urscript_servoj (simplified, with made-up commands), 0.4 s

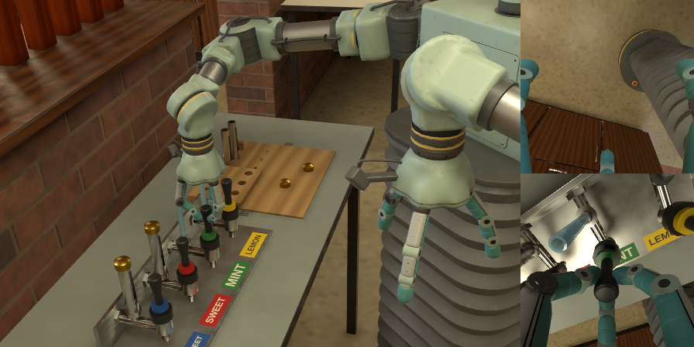R joints 79 56 -87 103 -129 101 35, 481 -313 149, 1 1 -100, -95 31 0, 13, tips 0 -15 144, 11 8 145, -13 7 145. L joints 102 48 -79 121 -119 128 -60, 398 214 354, 0 0 -100, 0 -100 0, 142, tips 0 82 147, 71 -41 147, -71 -41 147. Torso joints 462. Base. Camera 862 665 849, -40 -76 -51, -87 50 -6
right: servoj([1.3704, 0.9699, -1.5250, 1.8003, -2.2524, 1.7601, 0.6024])
right: rq_move(232)
right: set_thumb([0.000, -0.015, 0.144])
right: set_index([0.011, 0.008, 0.145])
right: set_middle([-0.013, 0.007, 0.145])
left: servoj([1.7833, 0.8385, -1.3804, 2.1117, -2.0686, 2.2423, -1.0507])
left: rq_move(0)
left: set_thumb([0.000, 0.082, 0.147])
left: set_index([0.071, -0.041, 0.147])
left: set_middle([-0.071, -0.041, 0.147])
set_torso([0.462])
set_base([0.000, 0.000, 0.0000])

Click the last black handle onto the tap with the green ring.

right: servoj([1.3679, 0.9672, -1.5259, 1.7961, -2.2529, 1.7577, 0.6019])
right: rq_move(253)
right: set_thumb([0.000, -0.007, 0.140])
right: set_index([-0.001, 0.001, 0.137])
right: set_middle([-0.001, 0.001, 0.138])
left: servoj([1.7829, 0.8375, -1.3815, 2.1095, -2.0691, 2.2420, -1.0520])
set_base([0.000, 0.000, 0.0003])
